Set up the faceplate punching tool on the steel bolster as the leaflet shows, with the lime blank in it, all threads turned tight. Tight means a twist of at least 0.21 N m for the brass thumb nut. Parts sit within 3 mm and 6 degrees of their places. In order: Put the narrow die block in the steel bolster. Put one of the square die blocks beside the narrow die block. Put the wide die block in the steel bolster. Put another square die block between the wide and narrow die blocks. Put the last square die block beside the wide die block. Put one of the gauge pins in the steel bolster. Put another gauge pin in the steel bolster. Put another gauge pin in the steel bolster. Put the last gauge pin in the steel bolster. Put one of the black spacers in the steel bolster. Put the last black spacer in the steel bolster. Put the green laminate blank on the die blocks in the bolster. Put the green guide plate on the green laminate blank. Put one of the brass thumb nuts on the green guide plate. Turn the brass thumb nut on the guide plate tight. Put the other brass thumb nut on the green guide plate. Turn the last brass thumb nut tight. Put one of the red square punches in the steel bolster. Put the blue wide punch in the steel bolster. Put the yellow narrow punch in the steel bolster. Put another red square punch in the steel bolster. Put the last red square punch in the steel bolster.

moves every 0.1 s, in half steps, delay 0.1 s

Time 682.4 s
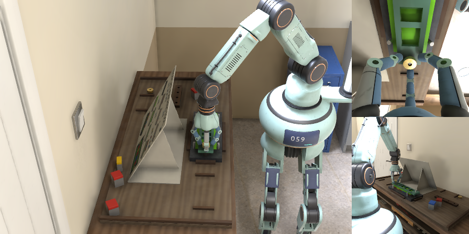C534 R517767604500600500589500455039t500472647i523513647m476514647e577650635

R500500500501410501500t500506500i495497500m505497500
R500500500501456501500
R500500500500488500500t500507500i495497500m505497500
Rt500507500i495497500m505497500
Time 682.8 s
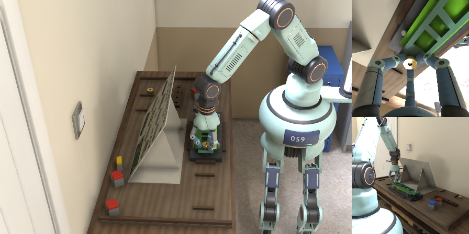C534 R517767604500600500600500506031t500477647i520512647m479512647e577650635

Rt500501499i495497499m505497499
Ri499500500m503498500
Rt500509496i492495496m508496496
Rt500516494i485492492m515492492
hold
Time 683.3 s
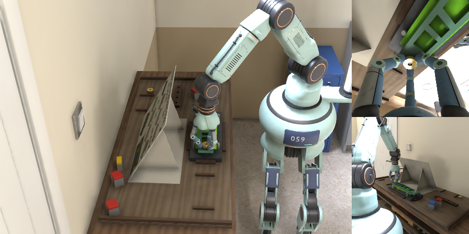C534 R517767604500600500600500506024t500479647i518510647m483510647e577650635

Rt500513495
R501498499500526500500t500514494i484491491m515490491
R501500499500572500500t500515493i482490490m517489490
R500500500499604499500t500517492i480489489m519488489
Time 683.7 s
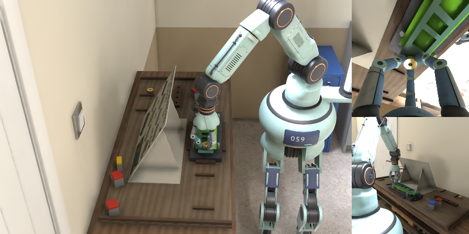C534 R517767604500600500600500490023t500480647i518509647m484510647e577650635

R501498501499614499500m518488489
R500500500500616500500i480490489
R501500499500616500500
R500498500499616499500
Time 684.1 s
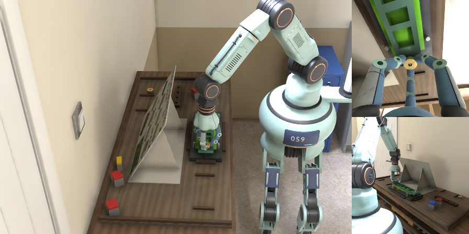C534 R517768604500600500559500419022t500481647i517509646m484510647e577650635

R500500500499618499500
R500500500499616499500
R500498500500616500500
R500500500500616500500
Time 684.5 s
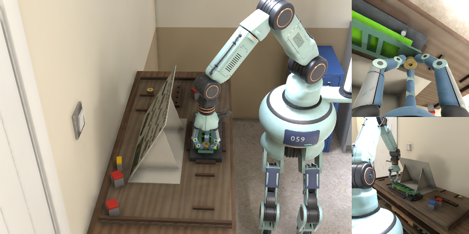C534 R517768604500600500486500401022t500481647i517509646m483510647e577650635

R500500500499616499500
R500498500499616499500i480491489m518487489
R500500500500616500500
R500500500500616500500
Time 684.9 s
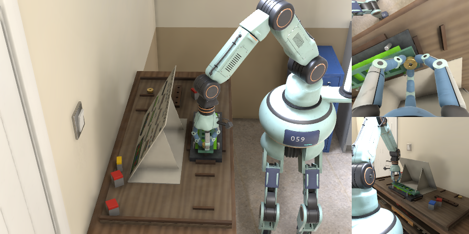C534 R517768604500600500415500447022t500481647i517509646m483510647e577650635

R501498501497616500500
R501500501497616500500
R501500501500616500500
R501498501500616500500
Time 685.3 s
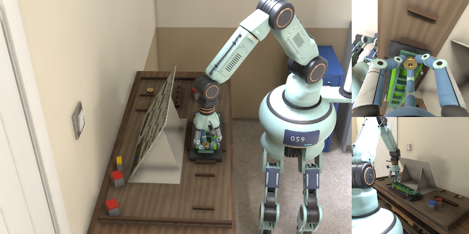C534 R517768603500600499405500531022t500481647i517510646m483510647e577650635

R501500501500616500500
R501500501499616499500
R501500501499616499500t500516493m519486488
R501500501500616500500
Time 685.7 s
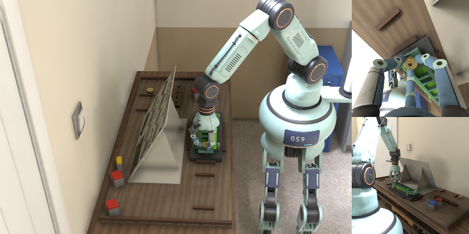C534 R517768603500600500473500596022t500481647i517510646m483510647e577650635

R501500501500616500500
R503500500500616500500
R503500500500616500500
R503500500500590500500
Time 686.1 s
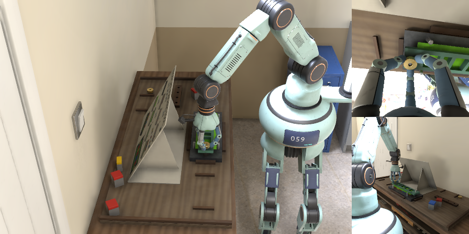C534 R517768604500600500556500583023t500481647i517510646m483510647e577650635

R503500500500544500500
hold
hold
Rt500512495i484493493m514490492
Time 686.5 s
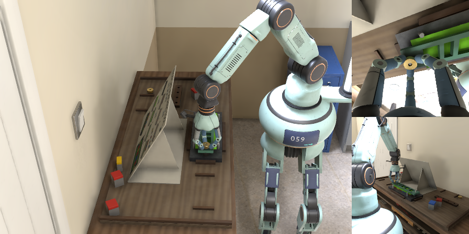C534 R517768604499600500578500562023t500480647i517510647m483510647e577650635

Rt500504499i495498498m505496498
Rt500499500i501500500m499500500
Rt500497500i503501500m497502500
Rt500495499i504502499m496502499
R500500500t500493499i506504499m494504499
Rt500495499i504503500m495503500
Rt500498500
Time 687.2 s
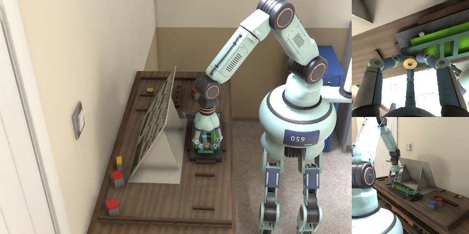C534 R517768604500600500578500562031t500476647i521511646m480511646e577650635

R500500500500492500500i500501500m499500500
R500500500500452500500
R500500500500408500500
R500500500500388500500
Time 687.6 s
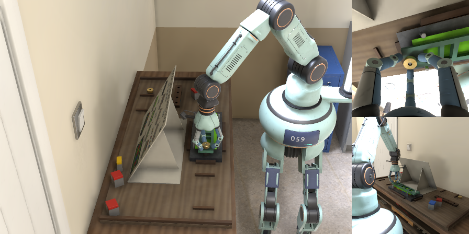C534 R517768604500600500568500573038t500473647i524514646m476513646e577650635

R500500500500386500500
R500500500500384500500
R500500500501384501500
R500500500501384501500
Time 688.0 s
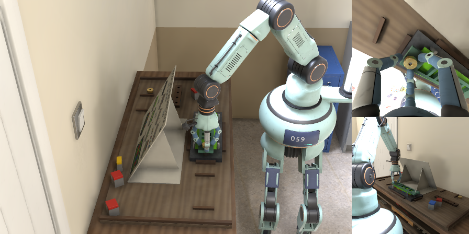C534 R517768604500600500500500600038t500473647i523514646m476513646e577650635

R500500500500384500500
R500500500500384500500
R500500500500384500500
R500500500501384501500
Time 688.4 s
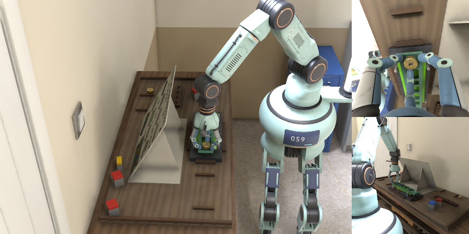C534 R517768604500600500417500556038t500473647i523514646m476513646e577650635

R500500500501384501500
R500500500500384500500
R500500500500386500500
R500500500501386501500
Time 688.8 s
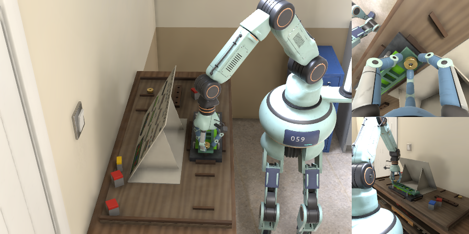C534 R517768604500600500404500472038t500473647i523514646m476513646e577650635

R500500500501384501500
R500500500503384500500
R500500500501384499500
R500500500500384500500
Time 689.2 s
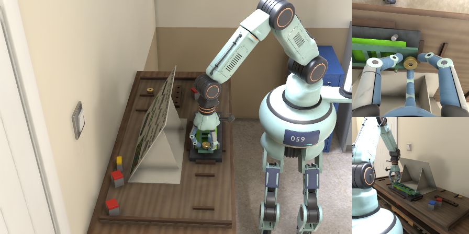C534 R517768604500600500450500414038t500473647i523514646m476513646e577650635

R500500500500384500500
R500500500501384501500
R500500500501384501500
R500500500500384500500
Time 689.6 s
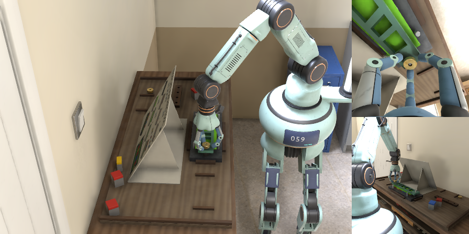C534 R517768604500600500534500406038t500473647i523514646m476513646e577650635

R500500500500384500500
R500500500501384501500
R500500500501392501500t500505500i496498500m504498500
R500500500500434500500
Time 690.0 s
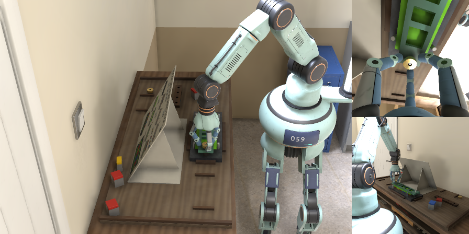C534 R517768604500600500594500466038t500473647i523514646m476513646e577650635

R500500500500476500500t500505500i496498500
Rt500505500i496498500m504498500
Rt500501499i496497500m504498500
Rt500500499
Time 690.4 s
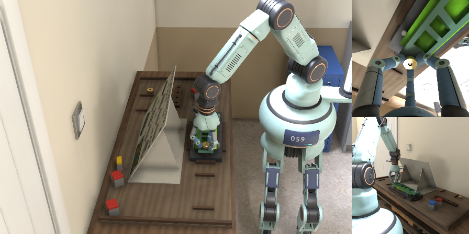C534 R517768604500600500600500506030t500477647i520512646m480511646e577650635

Ri500499500m501499500
Rt500508498i494497497m506497497
Rt500514495i487493493m513493493
Rt500518493i481490490m518490490
R500500500500508500500t500516493
